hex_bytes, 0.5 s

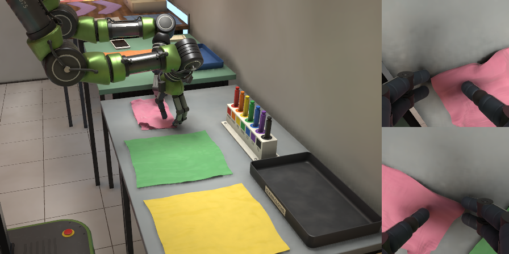R -64 607 1246, -2 100 1, 73 2 -69, 40, tips 0 -29 146, 12 28 147, -12 28 147. L -109 608 1437, -1 100 -2, -23 -2 -97, 40, tips 0 29 145, 12 -28 146, -12 -28 147. Base. Camera 634, 0 46 89, 100 0 0

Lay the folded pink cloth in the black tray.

802800828800800800AE58008008008008008008008008007FF7FF829800800800AE8800800800800800800800800800800800800
